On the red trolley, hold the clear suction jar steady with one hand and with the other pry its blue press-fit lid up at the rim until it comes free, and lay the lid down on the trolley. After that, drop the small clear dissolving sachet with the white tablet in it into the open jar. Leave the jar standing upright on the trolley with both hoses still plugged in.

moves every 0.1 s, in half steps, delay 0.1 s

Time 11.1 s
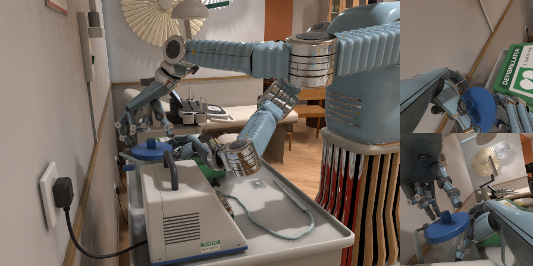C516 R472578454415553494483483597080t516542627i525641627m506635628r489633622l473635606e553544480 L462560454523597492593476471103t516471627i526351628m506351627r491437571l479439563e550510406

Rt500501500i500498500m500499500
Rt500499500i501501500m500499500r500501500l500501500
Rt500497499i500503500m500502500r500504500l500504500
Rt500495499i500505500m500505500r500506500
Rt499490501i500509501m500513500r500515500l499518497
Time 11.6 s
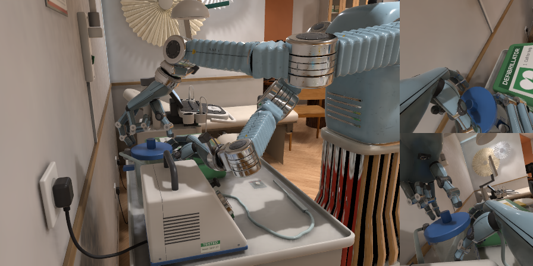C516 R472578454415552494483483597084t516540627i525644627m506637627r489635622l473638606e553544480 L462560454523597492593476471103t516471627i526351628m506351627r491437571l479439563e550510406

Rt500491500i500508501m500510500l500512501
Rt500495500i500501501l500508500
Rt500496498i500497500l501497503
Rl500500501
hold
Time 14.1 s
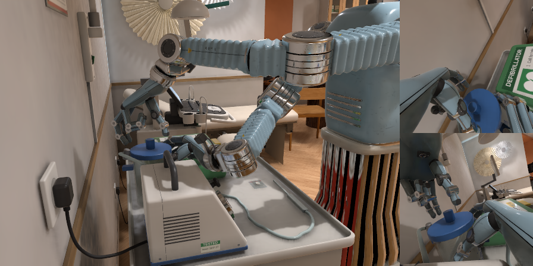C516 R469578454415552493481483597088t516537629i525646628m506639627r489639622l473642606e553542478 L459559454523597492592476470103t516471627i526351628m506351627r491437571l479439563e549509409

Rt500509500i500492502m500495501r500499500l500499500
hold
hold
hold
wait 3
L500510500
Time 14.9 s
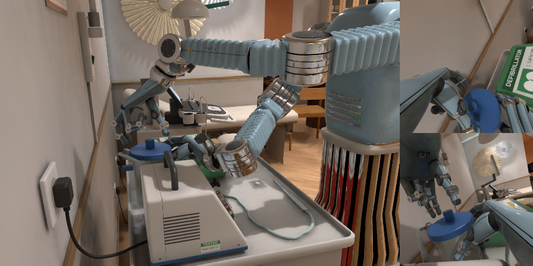C516 R469578453415552493481483597087t516538628i525645628m506639628r489638622l473641606e553542478 L459559454523597492592476470103t516471627i526351628m506351627r491437571l479439563e549509409

L500522500
L498526500
L498524500
L500524500
L500522500
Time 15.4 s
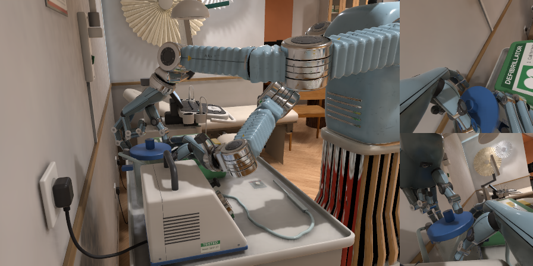C516 R469578454415552493481483597087t516538628i525645628m506639628r489638622l473641606e553542478 L459564453523597492592475470103t516471627i526351628m506351627r491437571l479439563e549512409

L500512502
hold
L500500500
hold
Lt500497502i500511500m500512500
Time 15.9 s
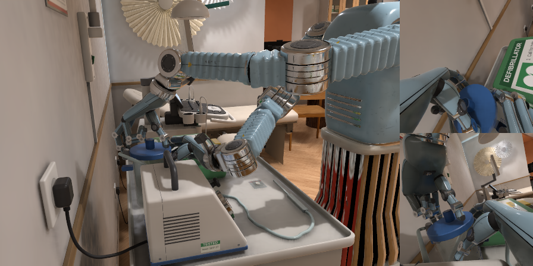C516 R469578454415552493481483597087t516538628i525645628m506639628r489638622l473641606e553542478 L459567454523597492592476470103t516471627i526351628m506351627r491437571l479439563e549513410

Lt500492502
Lt500487501i500511500m500512500
Lt500489500i500499500m501500500
Lt500493499i500498500
Lm500498500
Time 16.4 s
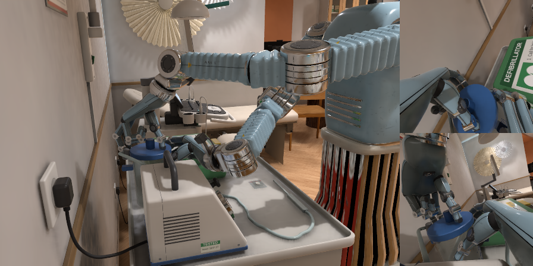C516 R470578453415552493481483597087t515538628i525645628m506639628r489638622l473641606e553542478 L459567453523597492592476470082t516460629i526361628m506362627r491437571l479439563e549514410

Lt500499500i500503500m500503500
Lt500498502i499509501m500510500r500500497l501500497
Lt500490503i499514502m500515500r500500496
Lt500487501i499514501m500515499l501500496
Li499513501m500513500r500500496l501500496
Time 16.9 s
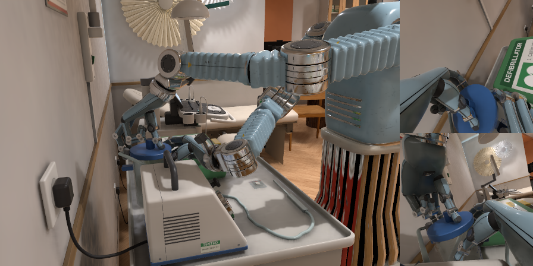C516 R470578453415552493481483597087t515539628i525645628m506639628r489638622l473641606e553542478 L458567454523597492592476470077t516458630i525363628m507364627r491437569l479439561e549514410

Lt500487499m500513500r500500496
Lr499500496l501500497
Lr499500496l500500497
Lt501487500m500514499r499500496l500500497
hold
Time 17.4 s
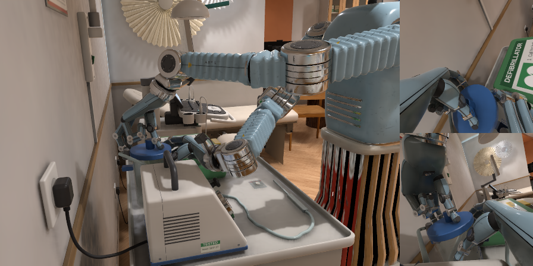C516 R470578453415552493481483597087t515539628i525645628m506639628r489638622l473641606e553542478 L458567454522597492592476470076t516457629i525363628m507364628r491438564l479439556e549514409

Lr500499497l500499497
hold
hold
R500502500e496494501 L504496499500500500500r499498498l501500498
Re494494501 L504492499501500504500
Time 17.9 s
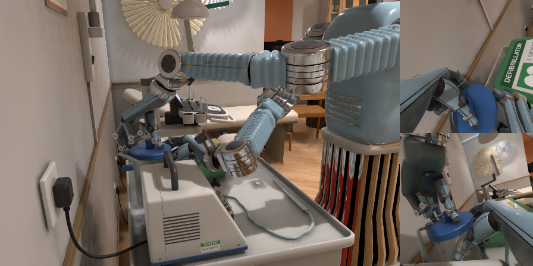C516 R470578453415552493481483597087t515539628i525645628m506639628r489638622l473641606e553542478 L459567454522597492592476470077t516457629i526363628m507364628r491437559l478438552e549514409

R498504502 L504490501503500504500
R498504502 L502488502503500504500
L502486502503500504500
Re498494498 L502482502503500506500
L502482502501500506500
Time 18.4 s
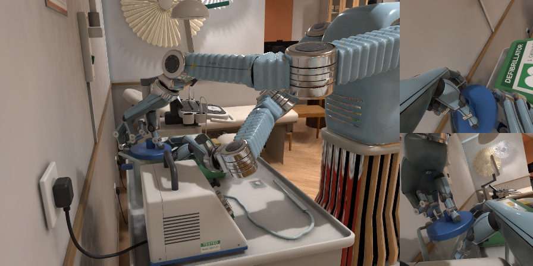C516 R469578453415552493481483597086t516539628i525645628m506639628r489638622l473641606e553541478 L459566453518598494593481470077t516457629i525363628m506364628r490436558l478438551e551515406

R500502502t501506501i499494501m500496500l500499500 L504488499501500504500
Rt501506500r500499500 L504490499503500506500e504494485
L502490500503500506500
hold
Rt500509501i500492500m500493499r500496500l500496500 L500498502
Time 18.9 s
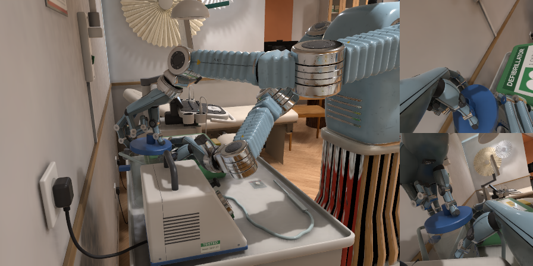C516 R469579453415552493481483597081t516542628i524642629m506636628r489638622l473640606e552540478 L459563453513599496594487469076t516457629i525363628m506364628r490436558l478438551e552514402

Rt500507501i500493500m500494499
Rt500506501i500494500r500496500
Rt500504501i500496500m500497500l499499500
Rt500502500i500498500m500498500 L502496500
Rt500501500i500499500m500499500r500501500l500501500 L502484500
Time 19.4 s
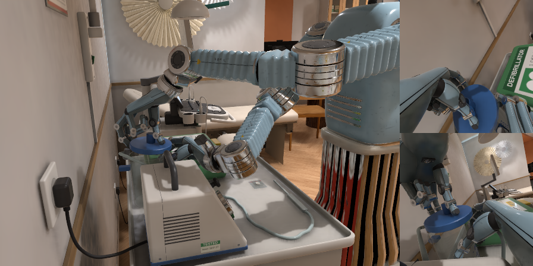C516 R469579454415552493481483597080t517541628i525642628m506634627r489633622l473636606e552540478 L459562453513599496594487469076t516457629i525363628m506364628r490436558l478438551e552514402

Rt500499500i500501500m500501500r500502500 L504470501
Rt500498500i500503500m500503500r500505500l501504500 L506464501
Rt500496499i500505500m500505500r500506500l500505500 L506464501
Rt500491501i500510500m500514500r500514500l499517497 L504462501
Rt500490499i500506500m500511500r500511500l500510501 L505462503
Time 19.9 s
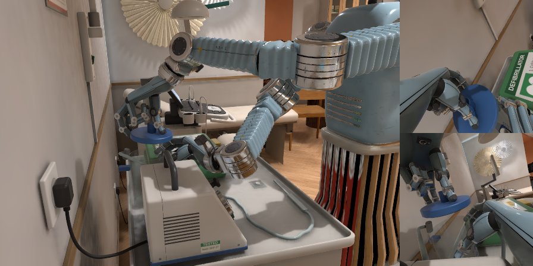C516 R469579453415552493481483597088t517538627i525646628m506639627r489639622l473641606e552540478 L460554453513599496594487469076t516457629i525363628m506364628r490436558l478438551e552510401

R498496500498498502500t500494499i500501500r500508500l500506500 L504466501
R494494501495498505500t500497498i500497500l501498503 L504470501
R492494501495498505500l500501500 L502482502
R494494499495498505500e489496510 L502494500
R494494499495498505500
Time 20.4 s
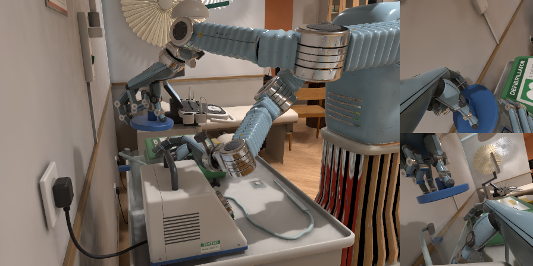C516 R468578453414550490480485597101t517531627i525648628m506648627r489649623l473652606e551541480 L461547454513599496594487469076t516457629i525363628m506364628r490436558l478438551e552506400

R494492501495498505500
R496496501
hold
Rl500499500
Rl500500499
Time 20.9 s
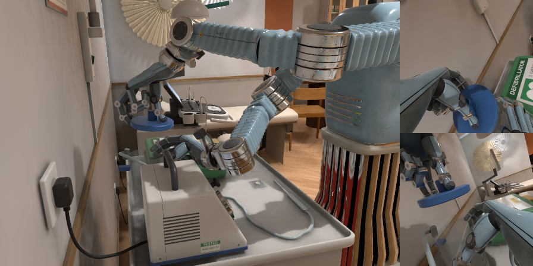C516 R467577453413547488480488597102t517530626i525648628m506648627r489649623l473652606e549541481 L461547454513599496594487469076t516457629i525363628m506364628r490436558l478438551e552506400

Rt500501502i500495500m500494500r500494500l500497500
Rt499507503i500489500m500488500r500488500l499491498
Rt500512501i500488500m500488500r500488500
Rt500509501i500501500m500502500r500497500l499497498
Rt500502501i500502501m500505501
